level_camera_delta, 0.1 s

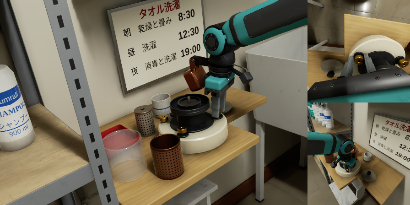R 127 444 886, -11 99 8, -56 0 -83, 31. Camera 518, -6 40 91, 99 16 0

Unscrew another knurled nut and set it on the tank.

R500500500500501500485
